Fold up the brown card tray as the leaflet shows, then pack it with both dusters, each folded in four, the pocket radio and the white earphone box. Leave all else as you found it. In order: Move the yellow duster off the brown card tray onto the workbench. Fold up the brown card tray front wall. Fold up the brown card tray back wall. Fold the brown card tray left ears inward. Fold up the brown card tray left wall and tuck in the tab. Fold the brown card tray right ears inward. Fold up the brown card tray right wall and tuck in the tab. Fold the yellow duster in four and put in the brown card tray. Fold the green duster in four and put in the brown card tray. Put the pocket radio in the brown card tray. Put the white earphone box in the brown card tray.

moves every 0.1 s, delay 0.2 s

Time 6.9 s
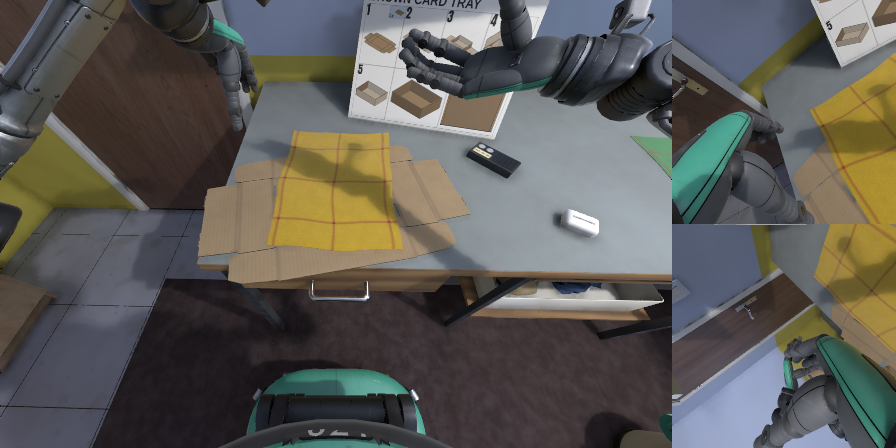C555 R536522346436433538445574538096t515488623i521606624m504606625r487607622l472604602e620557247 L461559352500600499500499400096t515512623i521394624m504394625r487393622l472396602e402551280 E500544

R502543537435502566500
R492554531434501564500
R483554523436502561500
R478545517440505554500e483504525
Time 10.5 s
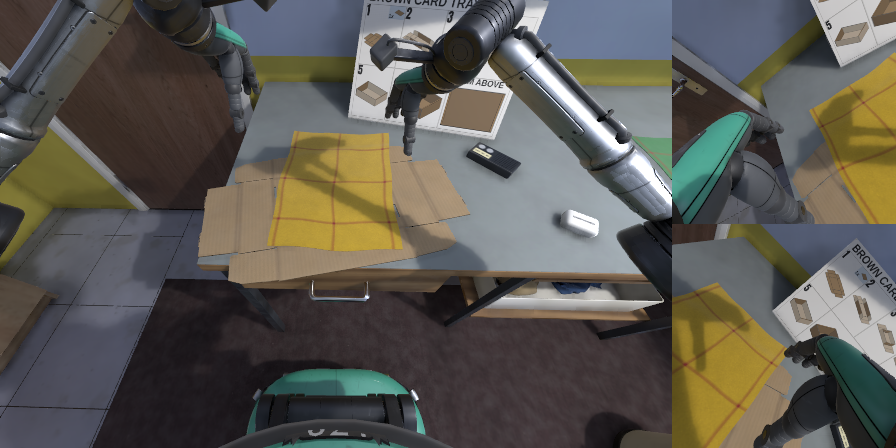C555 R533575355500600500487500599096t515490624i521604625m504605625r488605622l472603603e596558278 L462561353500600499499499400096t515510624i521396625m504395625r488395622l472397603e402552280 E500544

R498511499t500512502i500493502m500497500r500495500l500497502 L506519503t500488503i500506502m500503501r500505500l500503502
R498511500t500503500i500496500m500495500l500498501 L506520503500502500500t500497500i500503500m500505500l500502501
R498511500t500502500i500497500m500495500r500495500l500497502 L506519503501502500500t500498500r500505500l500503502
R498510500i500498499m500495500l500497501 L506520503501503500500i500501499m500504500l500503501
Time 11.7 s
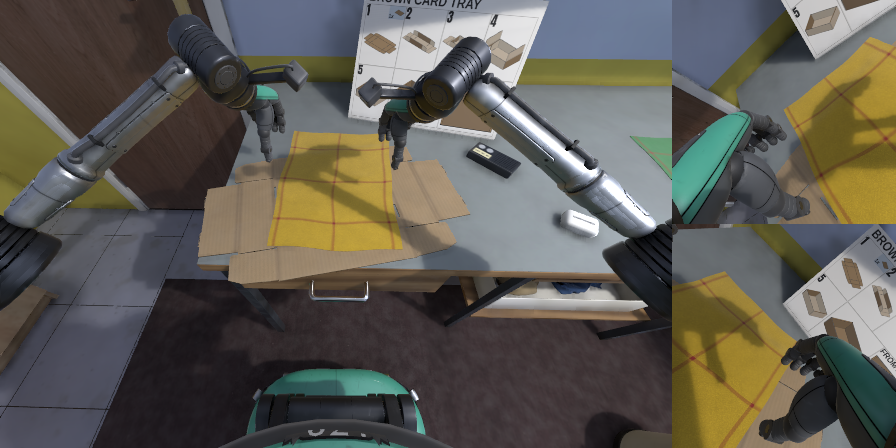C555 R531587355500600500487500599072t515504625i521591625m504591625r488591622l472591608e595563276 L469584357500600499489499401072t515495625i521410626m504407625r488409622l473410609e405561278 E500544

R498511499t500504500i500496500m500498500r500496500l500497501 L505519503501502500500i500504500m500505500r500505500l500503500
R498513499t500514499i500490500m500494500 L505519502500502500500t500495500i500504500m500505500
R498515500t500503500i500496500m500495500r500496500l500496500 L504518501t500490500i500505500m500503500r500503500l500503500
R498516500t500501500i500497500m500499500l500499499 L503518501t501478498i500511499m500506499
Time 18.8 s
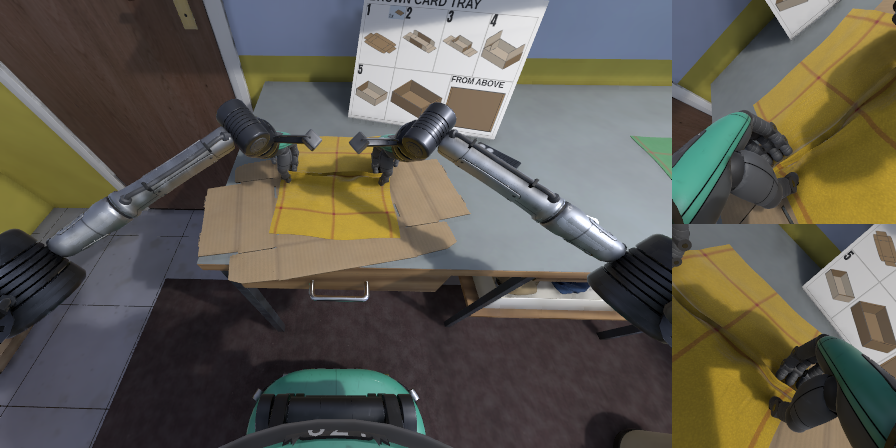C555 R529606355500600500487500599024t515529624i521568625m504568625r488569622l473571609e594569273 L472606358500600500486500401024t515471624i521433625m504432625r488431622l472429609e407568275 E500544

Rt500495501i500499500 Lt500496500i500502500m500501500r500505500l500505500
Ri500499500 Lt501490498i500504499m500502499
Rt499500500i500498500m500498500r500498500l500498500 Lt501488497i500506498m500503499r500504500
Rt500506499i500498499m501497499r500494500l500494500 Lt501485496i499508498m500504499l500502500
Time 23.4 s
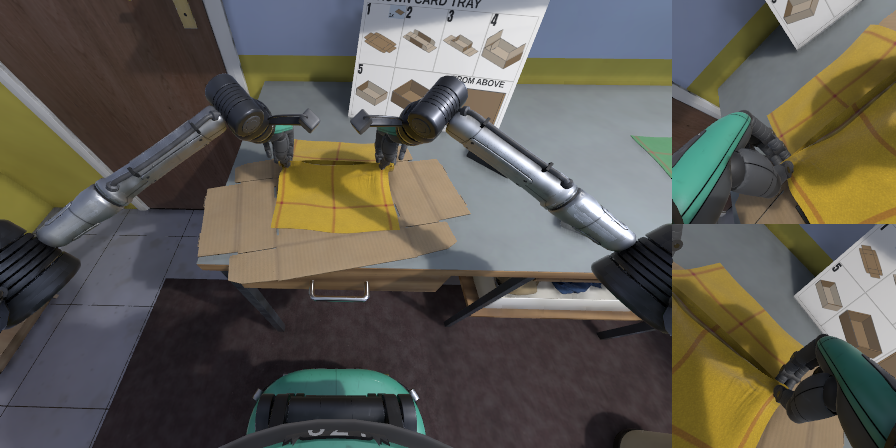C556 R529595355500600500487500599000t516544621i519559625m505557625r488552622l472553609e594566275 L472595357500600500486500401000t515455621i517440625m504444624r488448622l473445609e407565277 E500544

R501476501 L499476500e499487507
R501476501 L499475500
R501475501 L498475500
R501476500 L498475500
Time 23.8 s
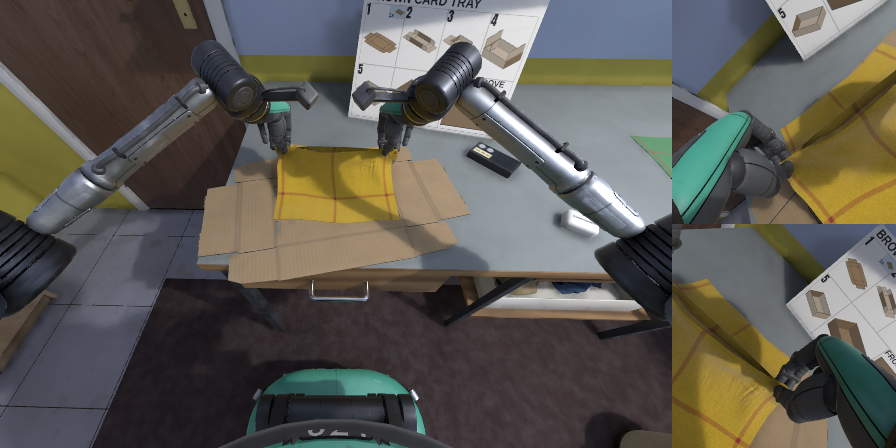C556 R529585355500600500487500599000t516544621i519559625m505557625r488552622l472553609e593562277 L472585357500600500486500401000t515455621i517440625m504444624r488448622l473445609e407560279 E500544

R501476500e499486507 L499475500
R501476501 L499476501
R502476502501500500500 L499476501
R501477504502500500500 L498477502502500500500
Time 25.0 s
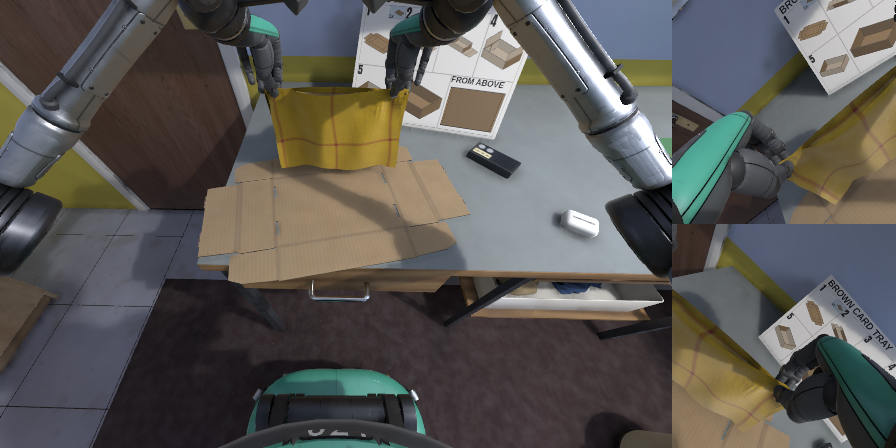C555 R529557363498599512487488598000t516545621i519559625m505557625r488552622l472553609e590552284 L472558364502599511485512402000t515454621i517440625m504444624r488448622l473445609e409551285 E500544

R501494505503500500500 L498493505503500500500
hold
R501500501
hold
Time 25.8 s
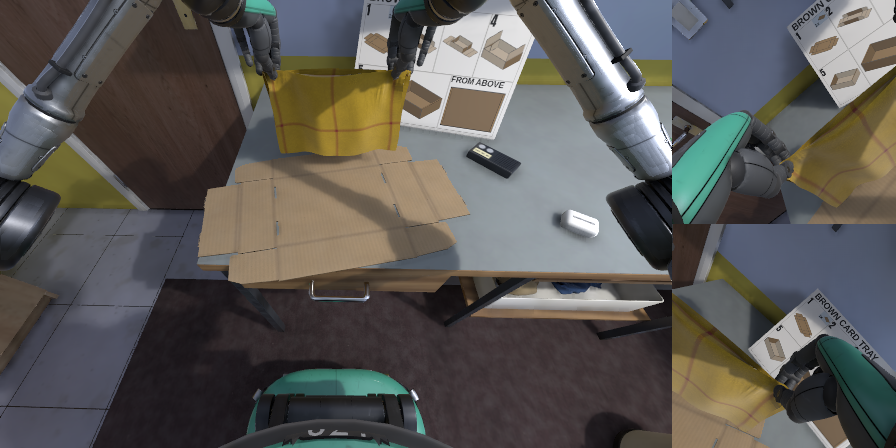C555 R529553366498599517487483598000t516545621i519559625m505557625r488552622l472553609e590551285 L473553366503599517485517403000t515454621i517440625m504444624r488448622l473445609e410550286 E500544

hold
hold
hold
hold
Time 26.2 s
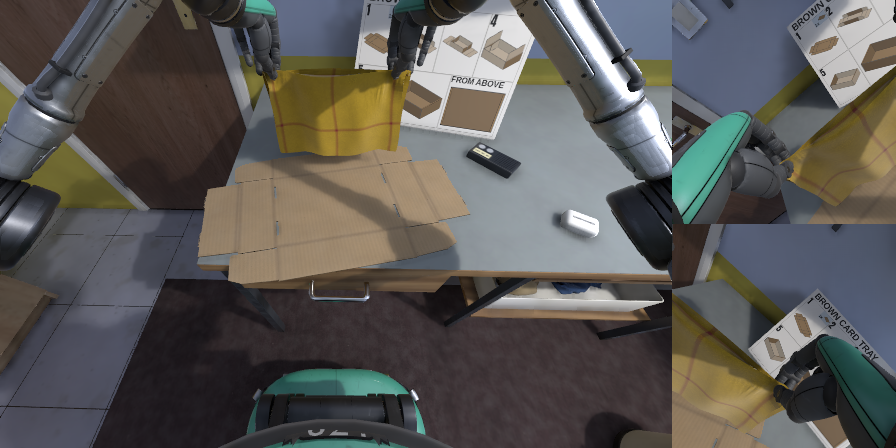C555 R529553366498599517487483598000t516545621i519559625m505557625r488552622l472553609e590551285 L473553366503599517485517403000t515454621i517440625m504444624r488448622l473445609e410550286 E500544

hold
hold
hold
hold
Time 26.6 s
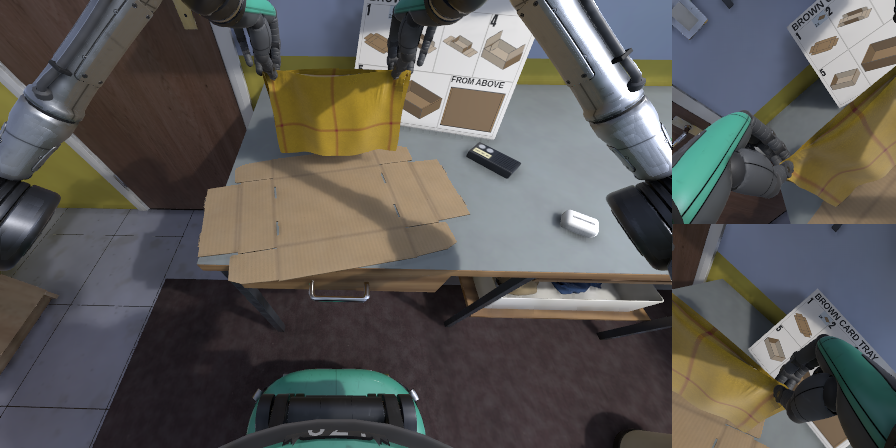C555 R529553366498599517487483598000t516545621i519559625m505557625r488552622l472553609e590551285 L473553366503599517485517403000t515454621i517440625m504444624r488448622l473445609e410550286 E500544

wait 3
B500497500
B500492500
L500500500 B500485500
B501478500
B501471500
B501465500
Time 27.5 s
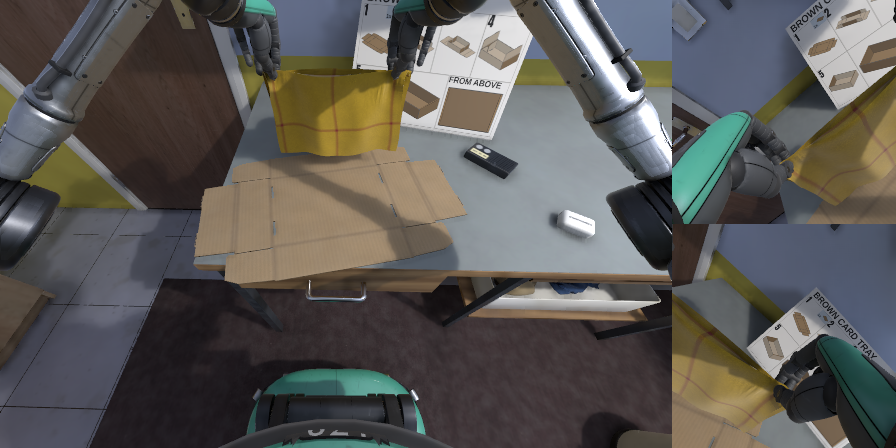C555 R529553366498599517487483598000t516545621i519559625m505557625r488552622l472553609e592551285 L473553366503598517485517403000t515454621i517440625m504444624r488448622l473445609e412550286 E500544

B501459500
B501454499
B501449499
B501444499
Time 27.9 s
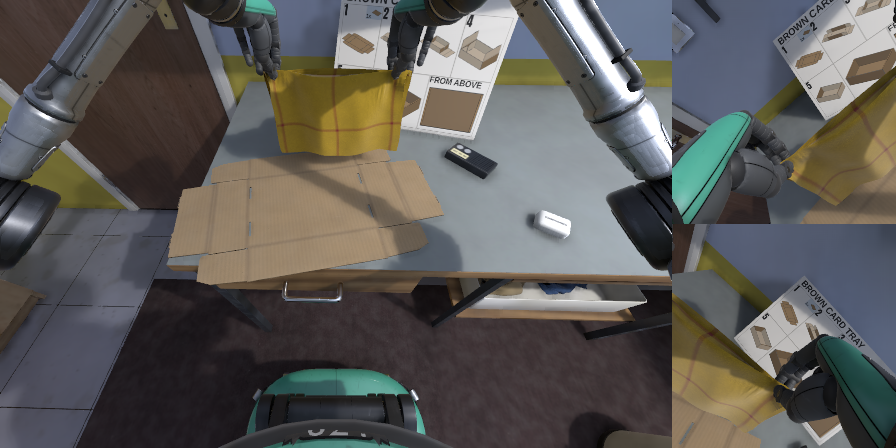C555 R529553366498599517487483598000t516545621i519559625m505557625r488552622l472553609e593551285 L473553366503598517485517403000t515454621i517440625m504444624r488448622l473445609e413550286 E500544

B501439500
B501436500
B502433500
B502431499
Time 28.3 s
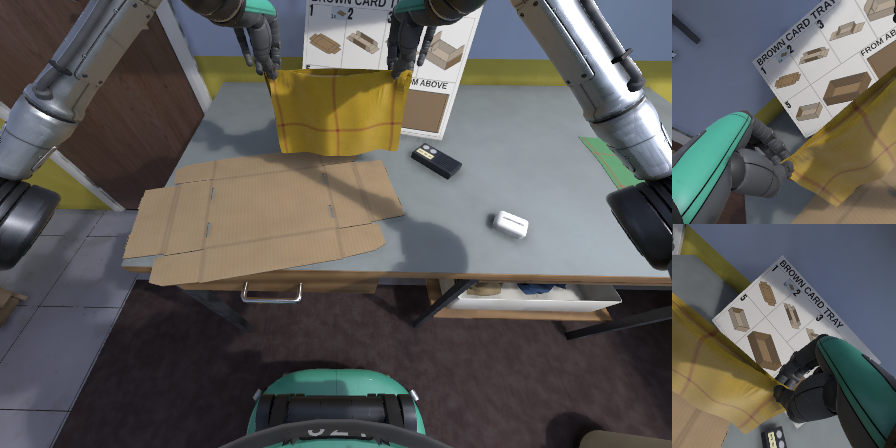C555 R529553366498599517487483598000t516545621i519559625m505557625r488552622l472553609e594551285 L473553366503599517485517403000t515454621i517440625m504444624r488448622l473445609e414550286 E500544

B502429499
B501427499
B501426500
B502427500
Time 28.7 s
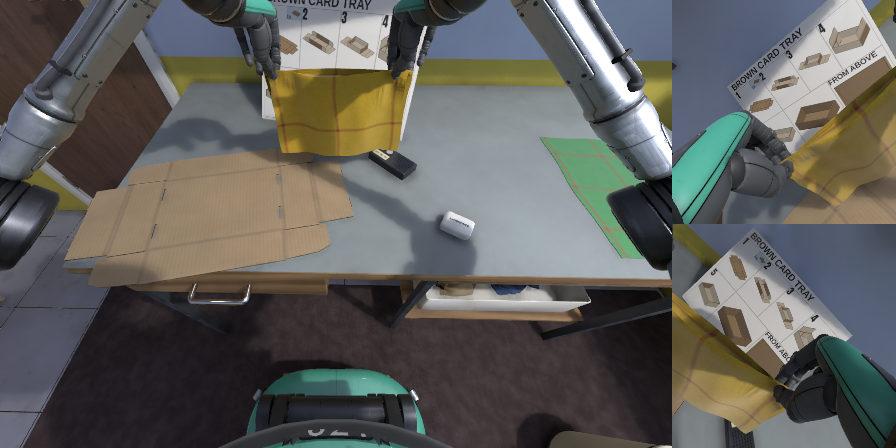C555 R529553366498599517487483598000t516545621i519559625m505557625r488552622l472553609e594551285 L473553366503599517485517403000t515454621i517440625m504444624r488448622l473445609e414550286 E500544

B502428499
B502429499
B501430500
B501433500
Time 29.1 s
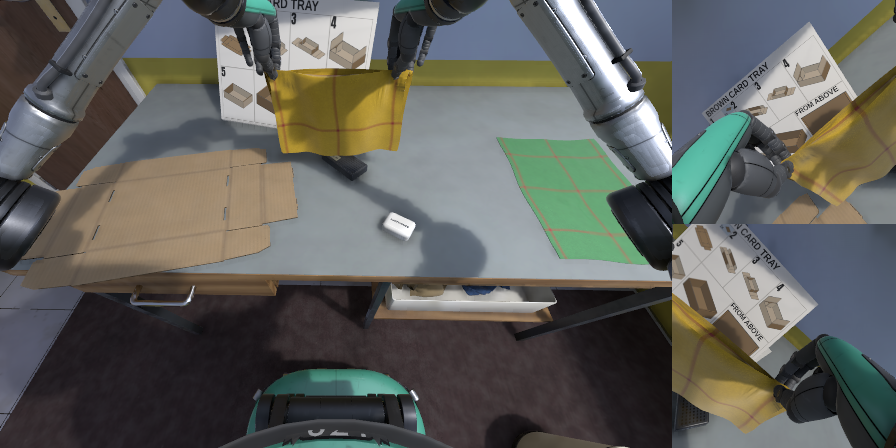C555 R529553366498599517487483598000t516545621i519559625m505557625r488552622l472553609e594551285 L473553366503599517485517403000t515454621i517440625m504444624r488448622l473445609e413550285 E500544

B501436499
B502440499
B502444500
B501449500
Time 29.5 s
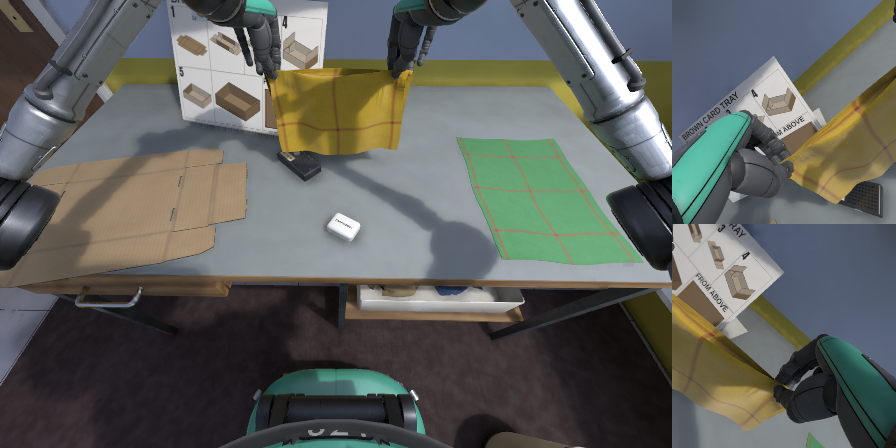C555 R529553366497599517487483598000t516545621i519559625m505557625r488552622l472553609e593551285 L473553366503598517485517403000t515454621i517440625m504444624r488448622l473445609e413550286 E500544

B501454499
B501459499
B501465500
B500472500
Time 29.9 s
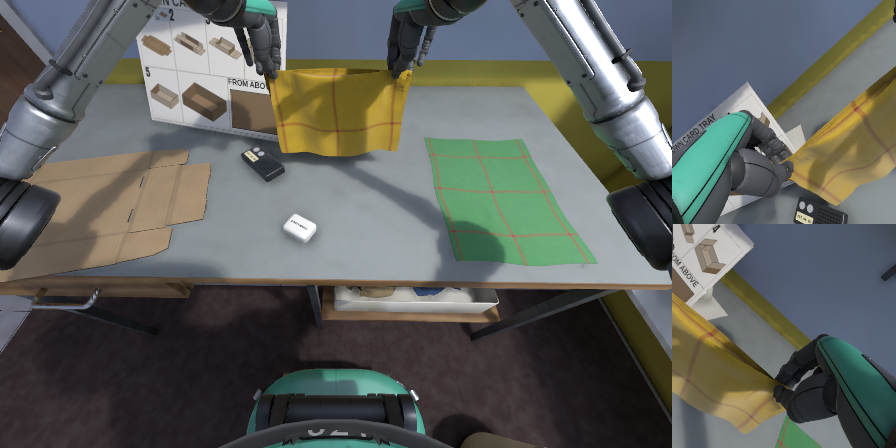C555 R529553366497599517487483598000t516545621i519559625m505557625r488552622l472553609e592551285 L473553366502599517485517403000t515454621i517440625m504444624r488448622l473445609e412550286 E500544

B500478500
B500484500
B501491500
hold
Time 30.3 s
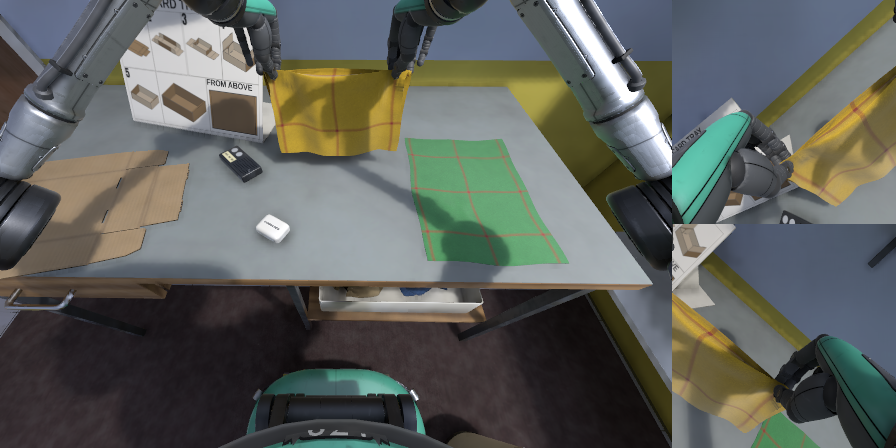C555 R529553366497599517487483598000t516545621i519559625m505557625r488552622l472553609e590551285 L473553366502599517485517403000t515454621i517440625m504444624r488448622l473445609e410550286 E500544

hold
hold
hold
hold
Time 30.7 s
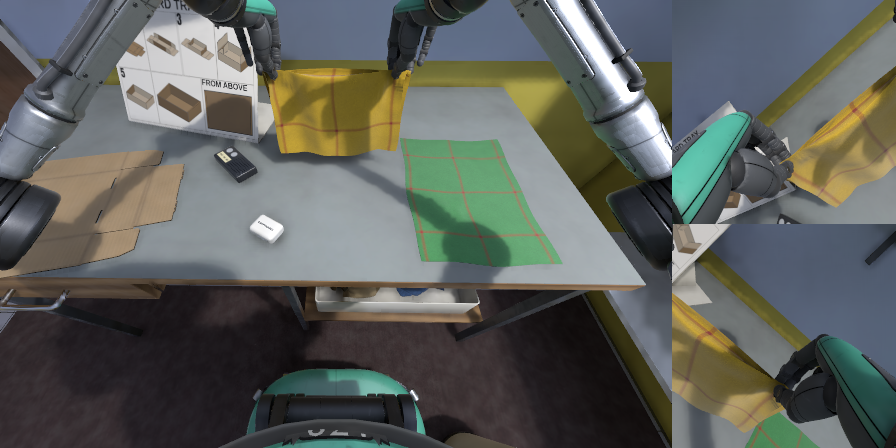C556 R529553366498599517487483598000t516545621i519559625m505557625r488552622l472553609e590551285 L473553366503599517485517403000t515454621i517440625m504444624r488448622l473445609e410550285 E500544

hold
hold
hold
R500501499 L500501499
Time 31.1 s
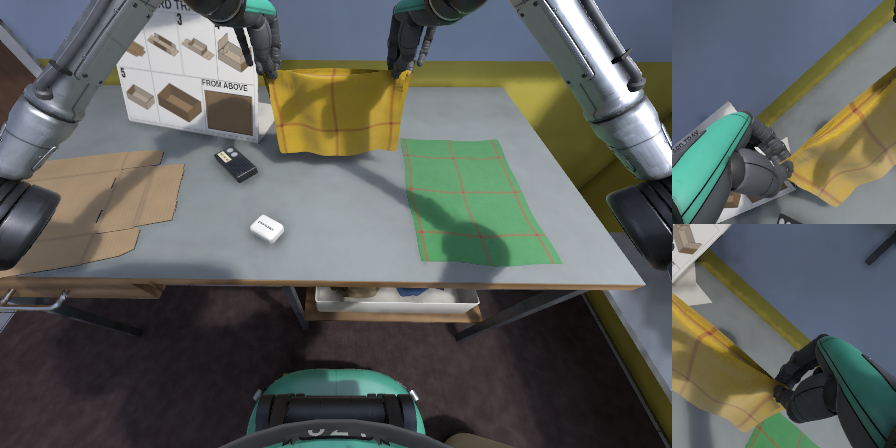C555 R529553366498599517487483598000t516545621i519559625m505557625r488552622l472553609e590551285 L473553366503599517485517403000t515454621i517440625m504444624r488448622l473445609e410550286 E500544

hold
hold
hold
hold
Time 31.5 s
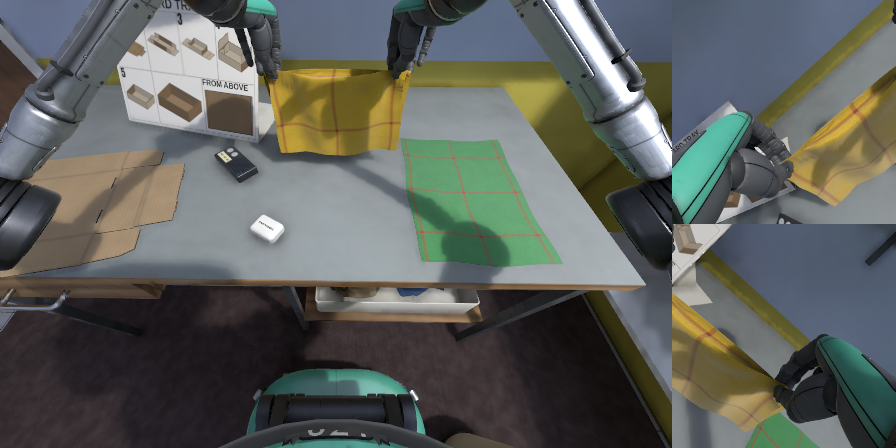C555 R529553366498599517487483598000t516545621i519559625m505557625r488552622l472553609e590551285 L473553366503598517485517403000t515454621i517440625m504444624r488448622l473445609e410550286 E500544

L499500500
R500501501
R501501502 L500501502
R501502505501500500500 L500503505501500500500
R502504509502500500500 L501504509502500500500
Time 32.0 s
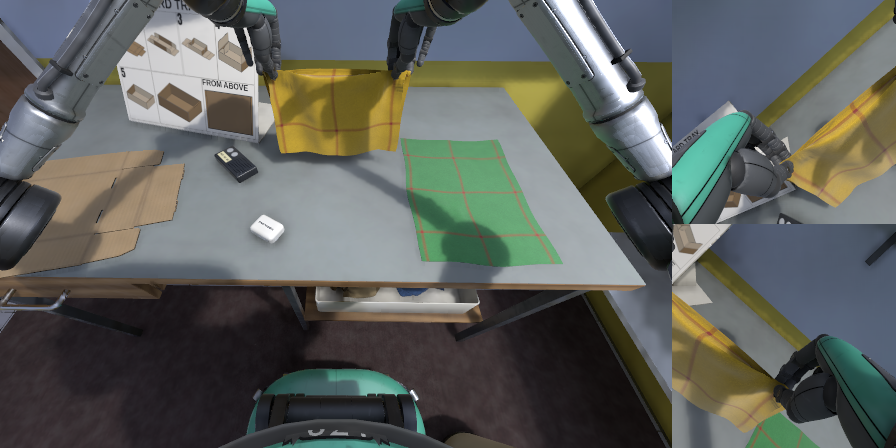C555 R529553366498599517487483598000t516545621i519559625m505557625r488552622l472553609e590551285 L473553366503598517485517403000t515454621i517440625m504444624r488448622l473445609e410550286 E500544

R503506513502500501500 L502505513502500499500
R503506516503500501500 L503506516503500499500
R504506518503500500500 L503507517503500500500
R503507518503500500500 L502508517503499500500
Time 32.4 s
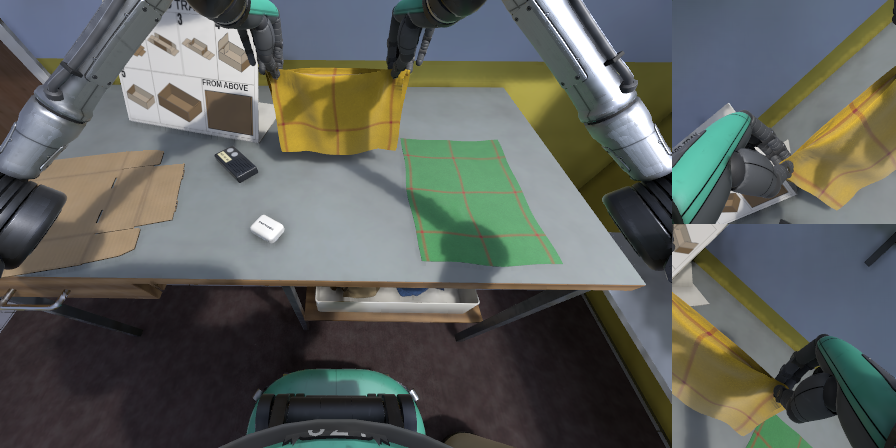C555 R530554370497598519487481597000t516545621i519559625m505557625r488552622l472553609e589552285 L473554371503598519485519403000t515454621i517440625m504444624r488448622l473445609e412551287 E500544

R502507517503500501500 L502507517503499500500
R502508515503500501500 L501507515503500499500
R502508514503500500500 L501507514503500499500
R501507513503500500500 L500508513503500500500
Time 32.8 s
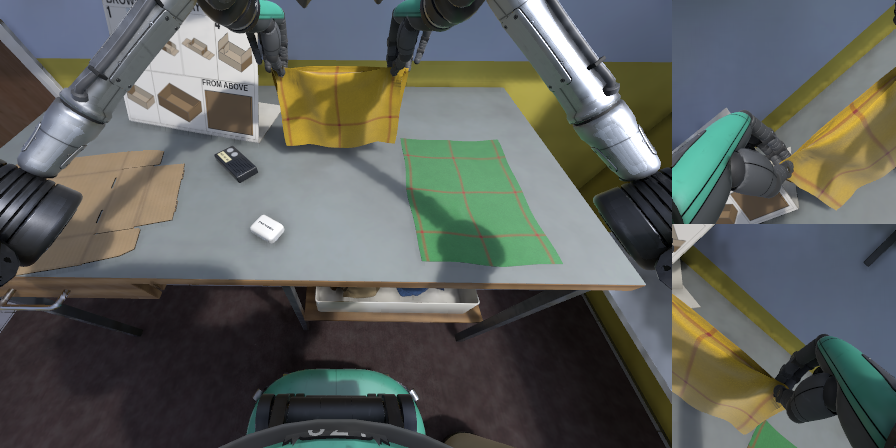C555 R531557378496597522487477596000t516545621i519559625m505557625r488552622l472553609e587552286 L474557378503597523486523404000t515454621i517440625m504444624r488448622l473445609e415551288 E500544

R500507512 L500508512
R500508510502500500500 L500508510502500500500
R500508508502500500500 L500509508
R500509504 L500509504502500499500
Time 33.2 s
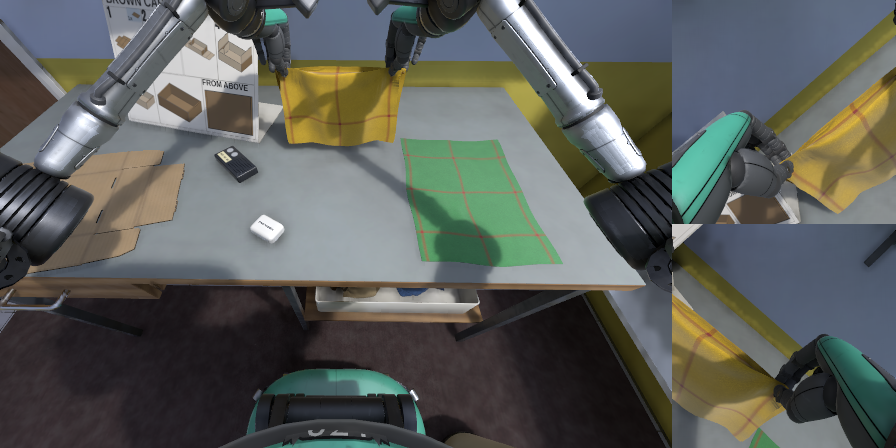C555 R531560383496597525486475596000t516545621i519559625m505557625r488552622l472553609e585553286 L475560383503597525486526404000t515454621i517440625m504444624r488448622l473445609e417552288 E500544

R500510501501500501500 L500510500
R500511497 L500510497
R501511495502500500500 L500511495501500500500
R500511493 L500511493502500500500
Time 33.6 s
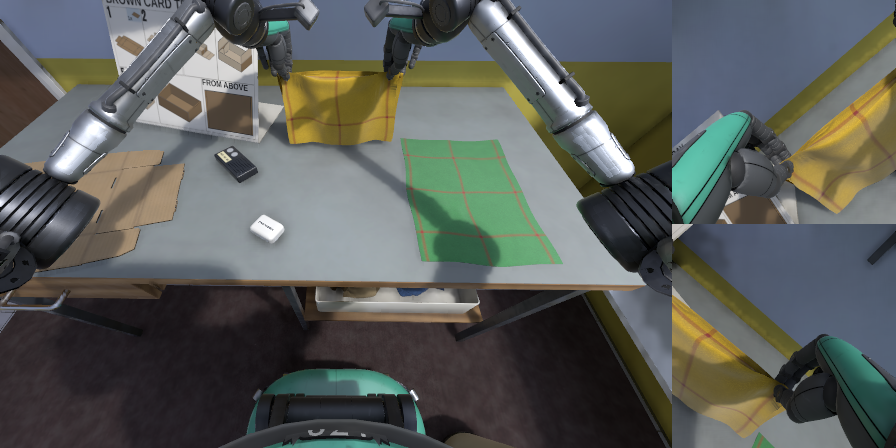C555 R531564385496596527486473595000t516545621i519559625m505557625r488552622l472553609e586555285 L475564385504596527486528405000t515454621i517440625m504444624r488448622l473445609e417554287 E500544

R500512492501500500500 L500512492
R500512490501500501500 L500513490501500500500
R501513488502500501500 L500513488502500500500
R501513487502500500500e511506490 L500514487502500500500e488506491
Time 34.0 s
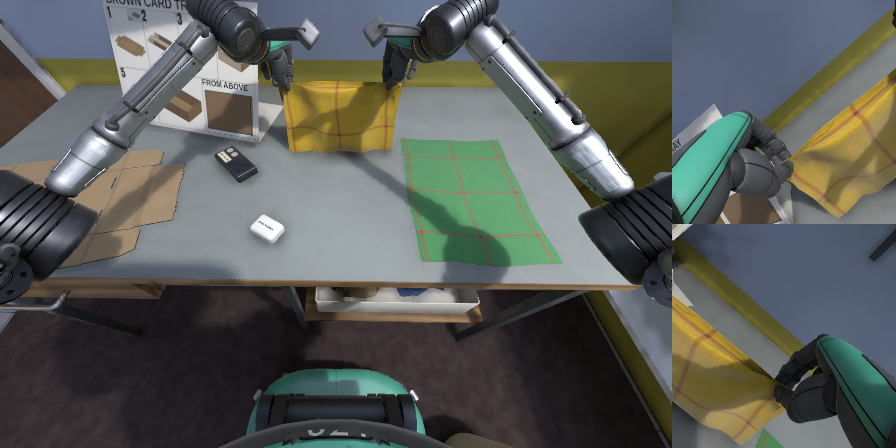C555 R531568382496596529486471595000t516545621i519559625m505557625r488552622l472553609e588559283 L475568382504596529486529405000t515454621i517440625m504444624r488448622l473445609e414558285 E500544

R500513486502500500500e511505491 L499513486502500499500
R500514485 L499513486
R500514485501500500500 L500514486502500500500
R501513486502500500500 L500513486502500500500
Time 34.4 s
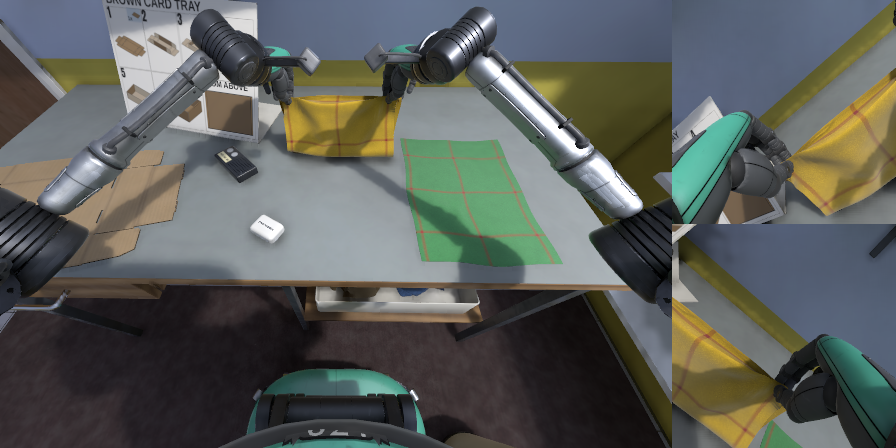C555 R531573377495595532487468594000t516545621i519559625m505557625r488552622l472553609e593562278 L475573377505595532486532406000t515454621i517440625m504444624r488448622l473445609e409561281 E500544

R501513486502500501500 L500514486502500500500
R501514486502500501500t504528484 L499513486
R500514486 L500514486502500500500
R500514486502500500500 L500514486
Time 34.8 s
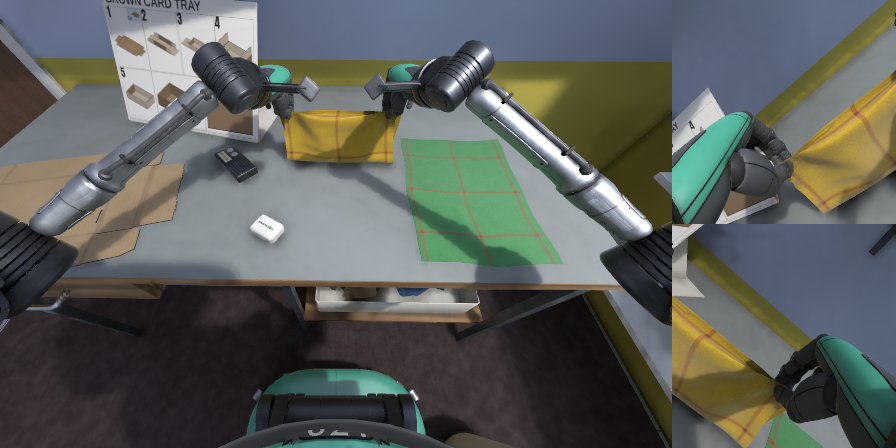C555 R531578371495594534487465593000t516545621i519559625m505557625r488552622l472553609e596565273 L475578371505594535486535407000t515454621i517440625m504444624r488448622l473445609e406564277 E500544

R501513486 L500514486502500499500
R500514486502500500500 L500513486
R501514486 L499514485502500500500
R500514486502501500500 L500514486502500500500
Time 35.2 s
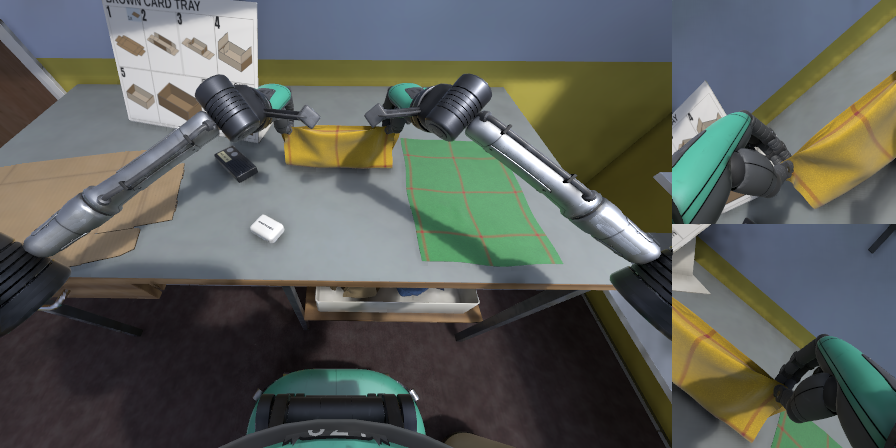C555 R531583365495593537487463592000t516545621i519559625m505557625r488552622l472553609e599568269 L475584365506593537487538408000t515454621i517440625m504444624r488448622l473445609e403568272 E500544

R500513486502500501500 L500513486502500500500
R500513486502500501500 L499513487502500500500
R501512487 L500512487
R501511487502500500500e507501491 L500511487502500499500
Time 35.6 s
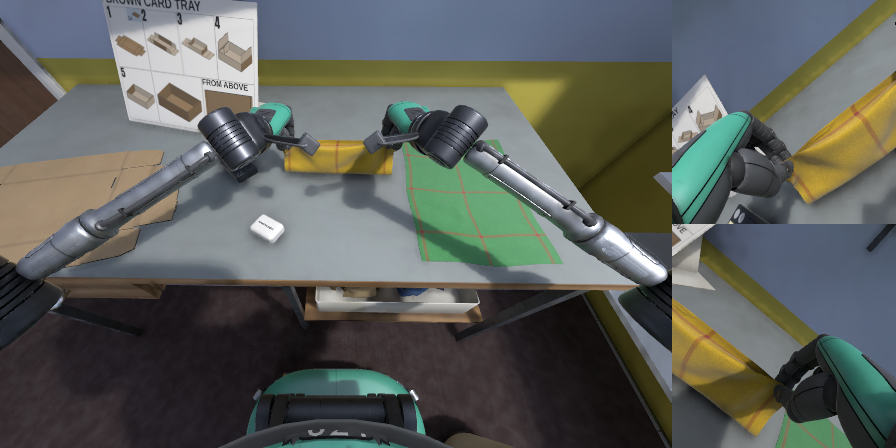C555 R531588359494592539487460591000t516545621i519559625m505557625r488552622l472553609e602571263 L475589359506592540487540409000t515454621i517440625m504444624r488448622l473445609e400570267 E500544

R501511488e507500491 L500511487
R500511487502500500500 L500511487502500500500
R500510487 L499510488502500500500
R501511487502500500500 L499511488502500500500
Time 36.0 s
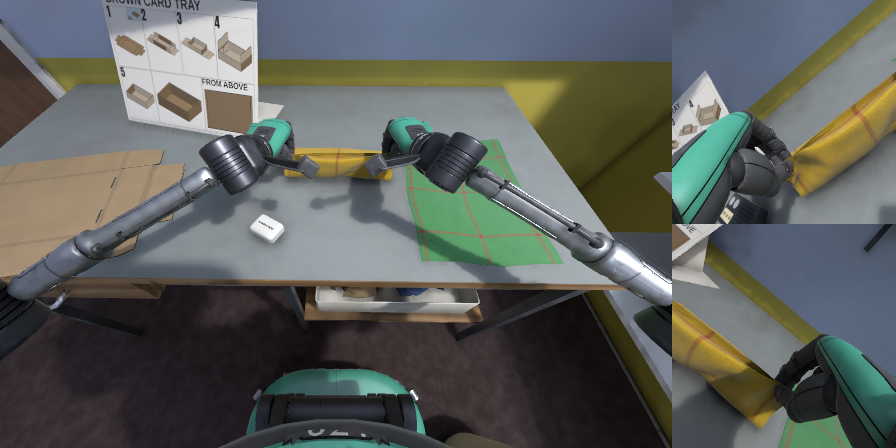C555 R531593354494591542487458590000t516545621i519559626m505557625r488552622l472553609e604572259 L475593354506590542487543410000t515454621i517440625m504444624r488448622l473445609e398572263 E500544

R500511488 L499511488e494500492
R501511488502500501500 L500511488502500500500
R501510488 L500511488502500499500
R501510488502501500500 L500511488502500499500
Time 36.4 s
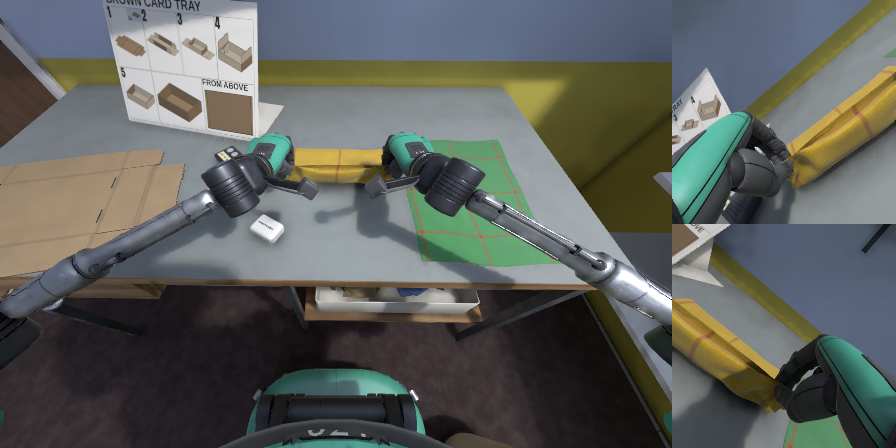C555 R531597349494589544487455589000t516545621i519559626m505557626r488552622l472553609e606574255 L475597349506589544487545412000t515454621i517440625m504444624r488448622l473445609e396573259 E500544

R500510488502501500500 L500510488
R500511488502500500500 L499510488502500500500
R501511489 L499510488502500500500
R501509489501500500500 L500509489502500500500
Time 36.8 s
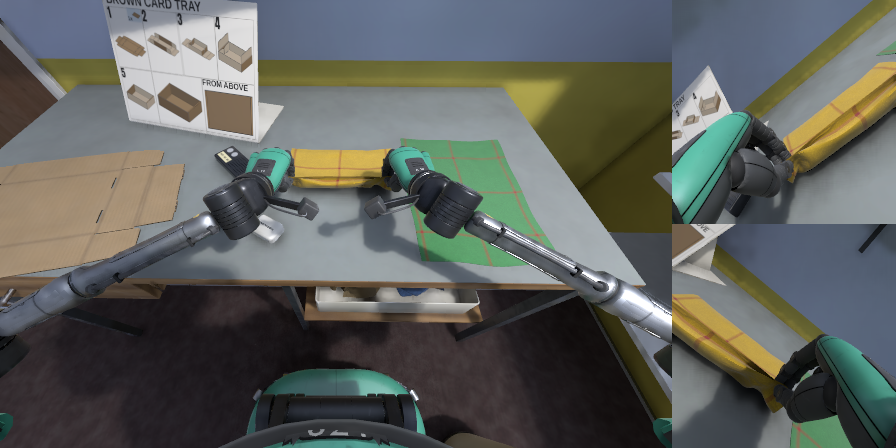C555 R531600344493588547488453587000t516545621i519559626m505557626r488552622l472553609e607575250 L475601345507588547487547413000t515454621i517440625m504444624r488448622l473445609e395575255 E500544

R500508490502500501500 L500508491
R500506493 L500506493501500500500
R501504496 L500504496
hold
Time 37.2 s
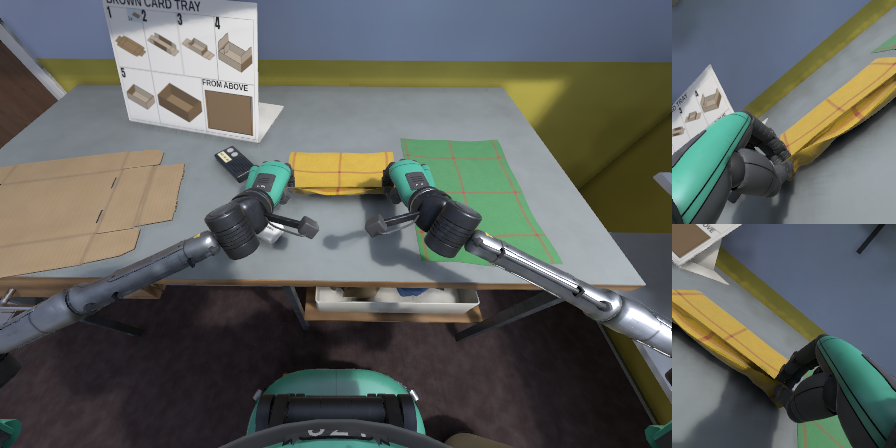C555 R531604340493587549488450586000t516545621i519559626m505557626r488552622l472553609e608576247 L475604340507587549487549414000t515454621i517440625m504444624r488448622l473445609e394576252 E500544

hold
R500501500 L499501500
hold
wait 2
Rt504527485 Lt505472484
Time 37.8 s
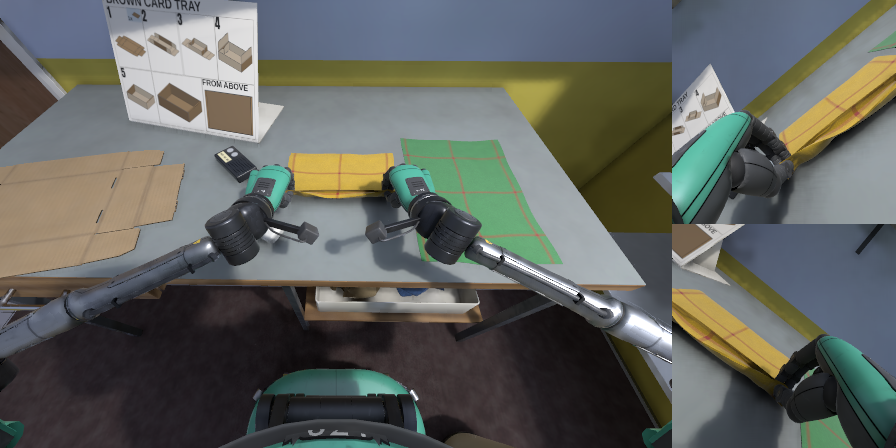C555 R531604340492587549488450586000t516545621i519559626m505557626r488552622l472553609e608576246 L475604340507587549487550414000t515454621i517440625m504444624r488448622l473445609e394576251 E500544

Rt502519491i501483494m500491496r500501500l500502500 Lt503481491i503517494m501506497r500498500l500499500
Rt500501500i501494498m499498499r500506500l500506500 Lt501499500i503509498m501500500r499494500l500495500
Rt499490503i501500500m499502500r500508499 Lt500511503i503501500m500497501r500493500l500494500
Rt498489503i500501500m499503500l500507500 L500501499t499512503i502500500m500497501r500494500l500494500
Rt498489503m500503499r500504500 Lt498512502i502499499m500497500r500497500
Rt499495501m500501500 Lt499505501i501499500m500499500
Rt500499500 Lt500501500
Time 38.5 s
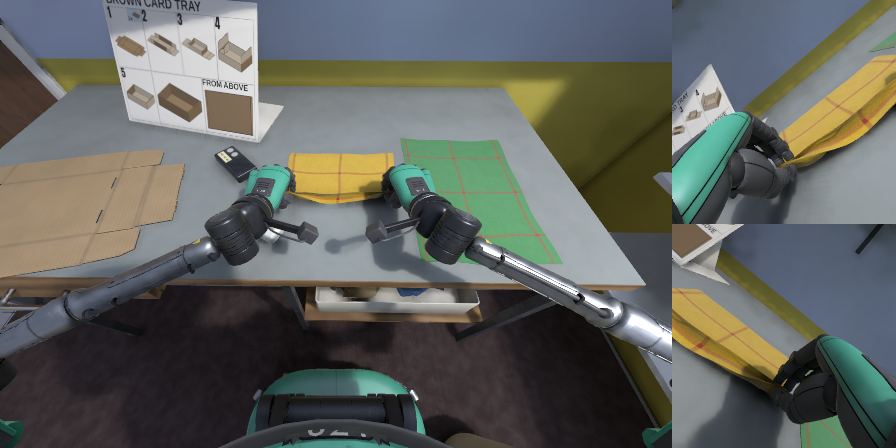C555 R531604340493587549488450586008t515536624i521559626m504559626r488559621l472560609e609576246 L474605340507587549487550414008t516464624i520441625m504441625r488441622l473439609e394576251 E500544

Rt500499500i500502500m500502500r500503500l500503500 Lt500501500i500497500m500498500r500497500l500497500
Rt500499500i500503500 L500500500i500498500
R500500499 Li500498500
hold
Rt500498500i500502500m500502500r500502500l500502500 Lt500503500i500497500m500497500r500497500l500497500
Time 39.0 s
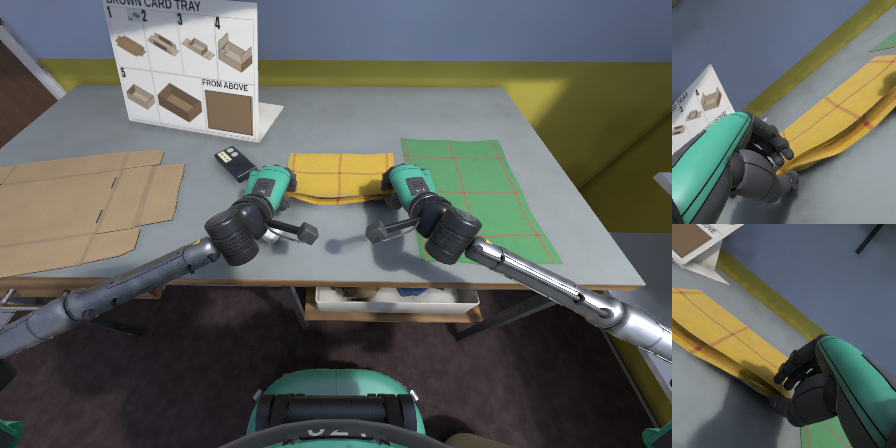C555 R531604340493587549488450586014t515532625i521561626m504562625r488562622l472564609e609576246 L474604340507587549487550414015t515468625i521438625m504438625r488438622l473436609e394576251 E500544

Rt500497500i500502500m500503500r500503500l500503500
Ri500502500 Lr500498500
Rr500501500 L500501499
hold
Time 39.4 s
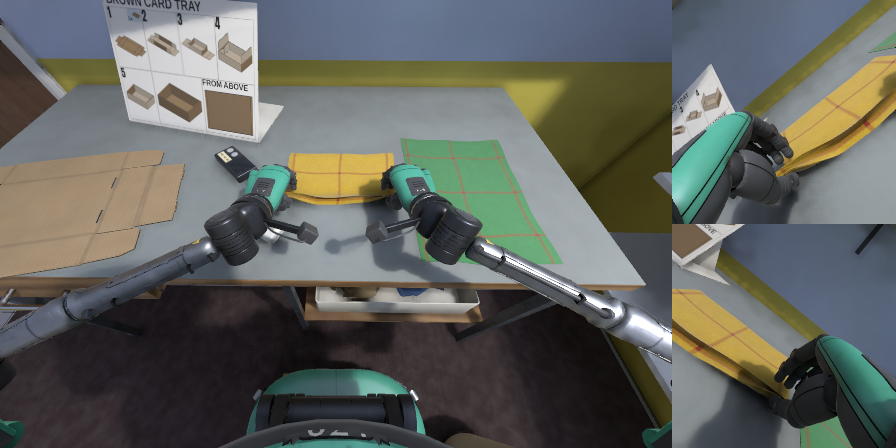C555 R531604339493587549488450586019t515530625i521564626m504564625r488565622l472567609e609576246 L474604340507587549487550414020t515471625i521436625m504436625r488435622l473433609e394576251 E500544

hold
Rt500498500i500502500m500502500r500502500l500502500 L500500500t500503500i500497500m500497500r500497500l500498500
R500500500t500497500i500503500r500503500
R500499499t500498500i500502500r500502500 L500499499l500497500
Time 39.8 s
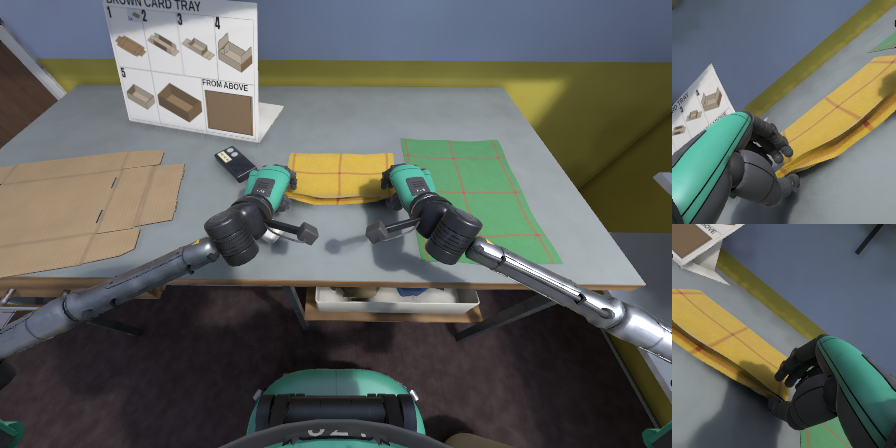C555 R531604339493587549488450586021t515529625i521565626m504565625r488566622l472568609e609576246 L474604339507587549487550414022t515472625i521435625m504435625r488434622l473432609e394576251 E500544

R500497498499500499500t500496500i500504500m500504500r500504500l500504500 L500498498499500500500t500503500i500497500m500497500r500497500l500496500
R500496497498500499500t501498500i500502500m500502500r500502500l500502500 L500496497
R500494497498500500500t501495500i500505500m500505500r500505500l500505500 L500494497498500500500t500505500i500495500m500495500r500495500l500495500
R501492496497500500500t500498500i500501500m500501500r500501500l500501500 L499492496497500501500t500503500i500498500m500498500r500498500l500498500
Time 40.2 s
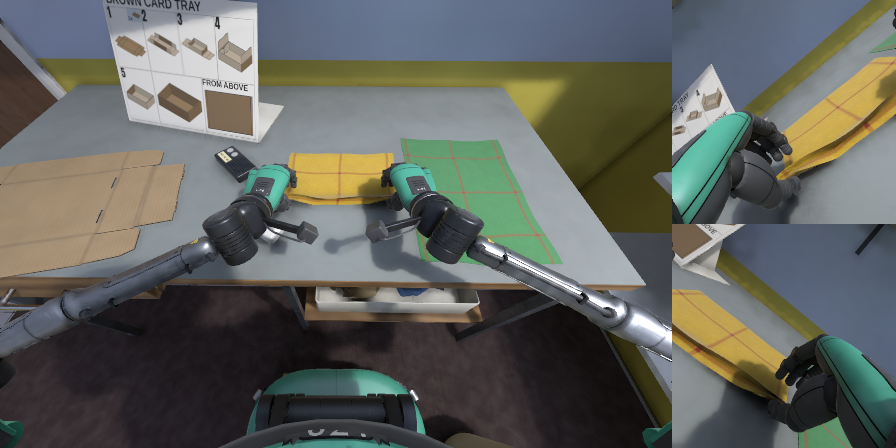C555 R531602339493587548487452587029t515525625i521569626m504569625r488570622l472571609e609575247 L474603339507587549487549414029t515475624i521431625m504431625r487430622l472428609e393576251 E500544

R502488495496499499500t500494500i500506500m500506500r500505500l500506500e507487507 L498487496495501501500t500505500i500495500m500495500r500495500l500495500
R504483495494497499500t500498500i500501500m500501500r500501500l500501500e509483508 L496483495494502501500t500502500i500498500m500498500r500498500l500498500
R506479495492497498500t500494500i500507500m500507500r500506500l500507500e510481508 L494478495492503501500t500506500i500494500m500494500r500494500l500495500e490481509
R507475495491496498500t500499500i500501500m500501500r500501500l501501500 L493476494491504502500t501502500i500498500m500498500r500498500l500498500e490478510
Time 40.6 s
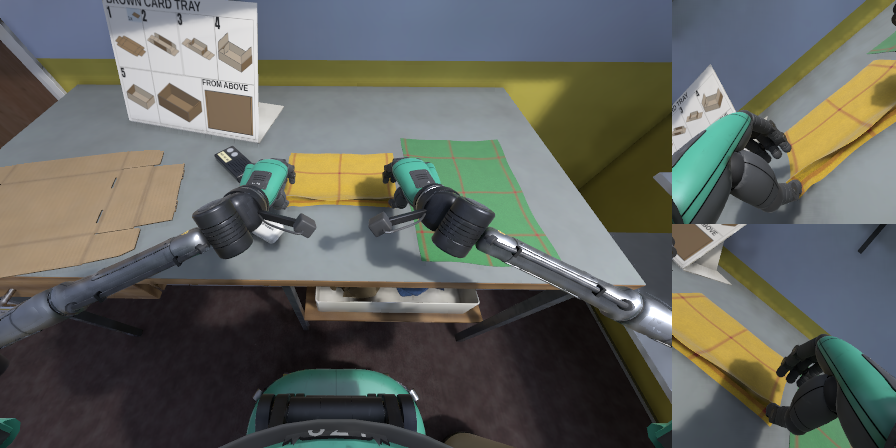C555 R532597337493590543486457589038t515520625i521573626m504573625r488574622l472576609e611571248 L474598337507590543486544411038t514480624i521426625m504426625r487426622l472423609e392573253 E500544

R508472495491496498500t500494500i500506500m500506500r500506500l501506500 L492473494491504502500t501506500i500494500m500494500r500495500l500495500
R509472495490496498500t500499500i500501500m500501500r500501500l500501500 L491472495491504502500t500502500i500498500m500498500r500498500l500498500
R510470496491496498500t500495500i500505500m500505500r500505500l500505500 L489470496490504502500t500505500i500496500m500496500r500496500l500496500
R512470497491496498500t500498500i500501500m500501500r500501500l500501500 L489470497491503502500t500502500r500498500l500498500
